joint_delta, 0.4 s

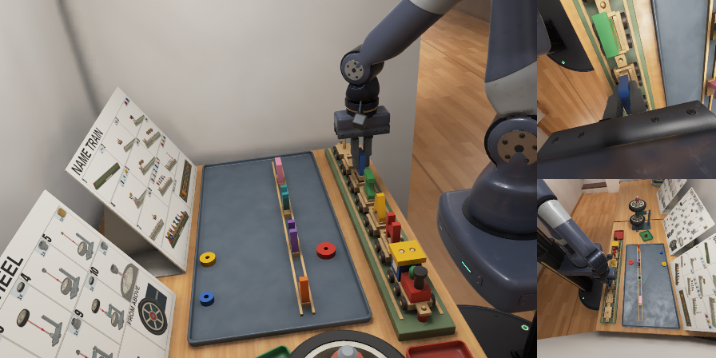R joints 39 19 116 0 45 51, 300 -194 95, 1 0 -100, 100 0 1, 13. Torso joints 448. Base. Camera 518 661 601, -1 -85 -52, -99 7 -10

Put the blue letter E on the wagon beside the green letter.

R500514505500482500493 B500500500
